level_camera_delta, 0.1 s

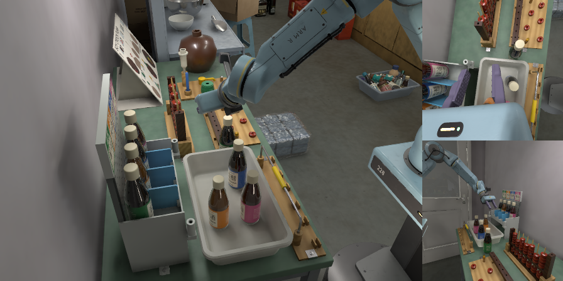R 7 452 741, -34 69 64, 88 1 47, 42. Base. Camera 726, -1 61 79, 100 2 0

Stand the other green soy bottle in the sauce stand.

R520518523501518501500 B500500500
